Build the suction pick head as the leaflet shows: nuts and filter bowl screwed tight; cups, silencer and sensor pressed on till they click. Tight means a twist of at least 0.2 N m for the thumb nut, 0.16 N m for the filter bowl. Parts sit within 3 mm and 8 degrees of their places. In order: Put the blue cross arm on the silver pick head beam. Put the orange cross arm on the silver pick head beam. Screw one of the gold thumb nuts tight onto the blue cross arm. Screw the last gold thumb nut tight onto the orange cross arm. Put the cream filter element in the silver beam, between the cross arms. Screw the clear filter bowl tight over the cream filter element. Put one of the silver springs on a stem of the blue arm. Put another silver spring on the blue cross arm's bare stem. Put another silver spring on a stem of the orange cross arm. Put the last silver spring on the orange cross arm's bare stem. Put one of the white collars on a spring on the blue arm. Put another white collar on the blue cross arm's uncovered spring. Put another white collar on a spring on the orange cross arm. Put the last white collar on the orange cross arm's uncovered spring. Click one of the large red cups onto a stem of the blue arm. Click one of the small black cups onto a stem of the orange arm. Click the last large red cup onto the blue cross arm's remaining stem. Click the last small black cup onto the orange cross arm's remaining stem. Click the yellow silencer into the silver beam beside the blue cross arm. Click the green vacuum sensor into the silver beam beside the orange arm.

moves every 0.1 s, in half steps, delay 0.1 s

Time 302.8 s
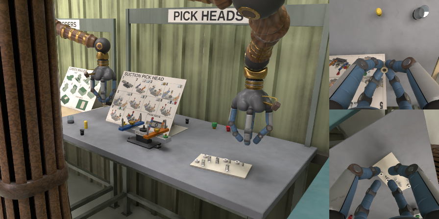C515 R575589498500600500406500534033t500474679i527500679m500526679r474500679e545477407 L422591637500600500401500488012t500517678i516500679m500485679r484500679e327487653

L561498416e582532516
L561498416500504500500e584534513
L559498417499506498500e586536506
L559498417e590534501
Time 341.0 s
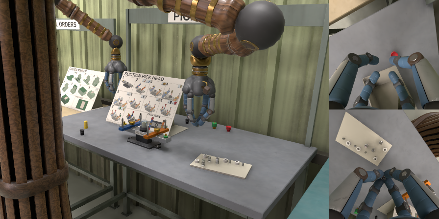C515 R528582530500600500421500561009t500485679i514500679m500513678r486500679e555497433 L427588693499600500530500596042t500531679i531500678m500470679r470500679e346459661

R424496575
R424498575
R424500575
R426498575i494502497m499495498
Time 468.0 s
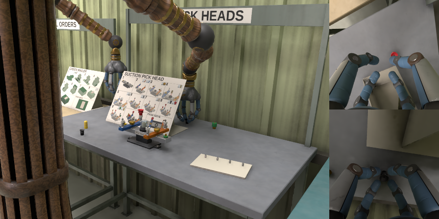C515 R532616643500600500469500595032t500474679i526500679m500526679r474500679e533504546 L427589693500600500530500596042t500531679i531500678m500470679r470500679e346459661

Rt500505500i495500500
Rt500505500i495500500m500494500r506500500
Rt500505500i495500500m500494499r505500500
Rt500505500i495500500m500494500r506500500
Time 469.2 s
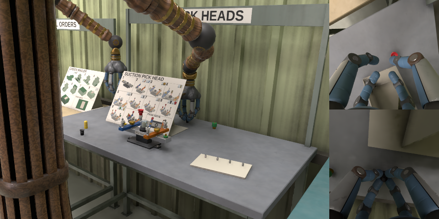C515 R533613642500600500468500595015t500482678i517500678m500517678r483500678e535502545 L427589693500600500530500596042t500531679i531500678m500470679r470500679e346459661

R538514457500482500500e519504474
R542512431500484500500t500509495i487500492e540500447
R535494412500488500500t500510494i485500491m499484491r516501491e556492425
R527478403500496500500t500512494i483500490m499482490r518501490e559488417
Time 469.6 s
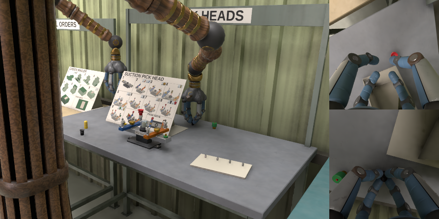C515 R541614629501600500457500590014t500483678i516500678m500516678r483500678e545501532 L427589693500600500530500596042t500531679i531500678m500470679r470500679e346459661

R520468403501502502500t500512493i482500489m500481489r519501489e555484417
R514460404499506503500
R509458406498508501500
R496458408498508501500
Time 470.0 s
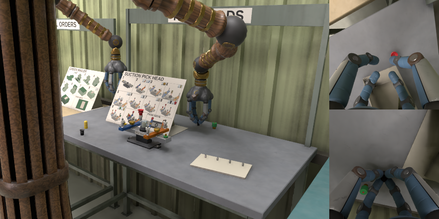C515 R544606608501600501460499592013t500484677i516500678m500516678r484500678e558496510 L427588693500600500530500596042t500531679i531500678m500470679r470500679e346459661

R484456411498508501500e530474430
R465454417496508502500e524472441
R450452426497508503500e517478451
R438454434499506503500e511486460
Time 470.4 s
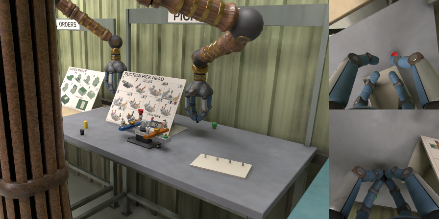C515 R537596590500600501466499594013t500484677i516500678m500516678r484500678e564491494 L427589693500600500530500596042t500531679i531500678m500470679r470500679e346459661

R430458437498506501500e509484470
R423464440
R418468444
R416472450
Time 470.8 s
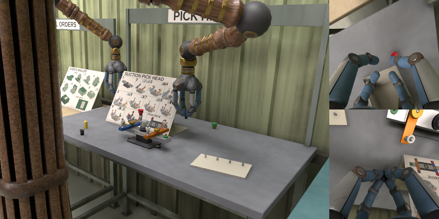C515 R521588577501600501468499595013t500484677i516500678m500516678r484500678e565488486 L427589693500600500530500596042t500531679i531500678m500470679r470500679e346459661

R416476454e499500507
R424480457
R438486464
R457500473
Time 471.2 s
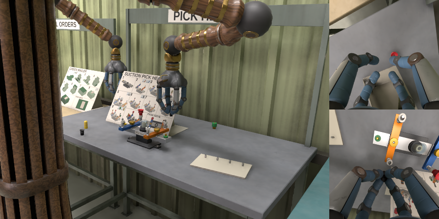C515 R505584568501600501468499595013t500484677i516500678m500516678r484500678e565489486 L427589693500600500530500596042t500531679i531500678m500470679r470500679e346459661

R476512485t500509495i485499491m499485491r515501491
R490510493t500508496i487499493m498487493r513501493
R497504497t500507496i488499493m498488493
R498500496
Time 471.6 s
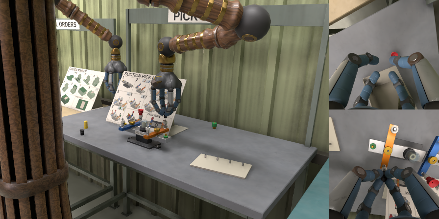C515 R502586566500600500468500595014t500483678i516500678m500516678r483500678e565491486 L427589693500600500530500596042t500531679i531500678m500470679r470500679e346459661

Rr513501493
hold
R501502497
R501506497
R499508498
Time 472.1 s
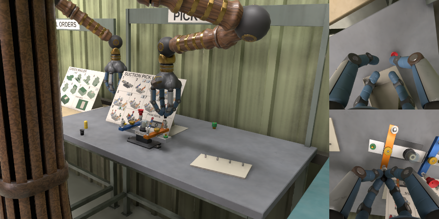C515 R502586566500600500468500595014t500483678i517500678m500516678r483500678e565491486 L427588693500600500530500596042t500531679i531500678m500470679r470500679e346459661

R499508498
R499506498
R499506498
R499508498
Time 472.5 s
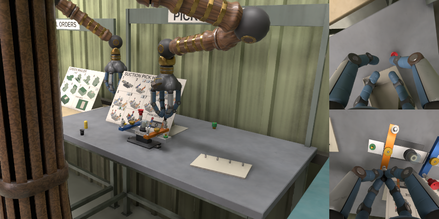C515 R502588566500600500468500595014t500483678i517500678m500516678r483500678e564492486 L427589693500600500530500596042t500531679i531500678m500470679r470500679e346459661

R501508497t500509496i487499493m499487493r514501493
R501512497t500510494i485499491m499484491r516501491
R499516498t500512494i482499490m499482490r518501490
R499512498t500513492i481499488m499481489r520501488
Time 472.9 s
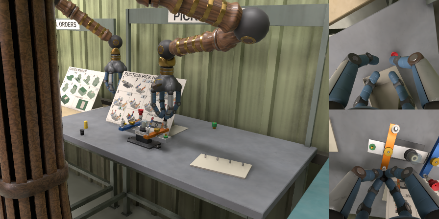C515 R502589566500600500468500595016t500482678i517500678m500517678r482500678e564493486 L427589693500600500530500596042t500531679i531500678m500470679r470500679e346459661

R498514496t500513493i481499489
hold
Ri481500489m500480488r521500488
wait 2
R498506496
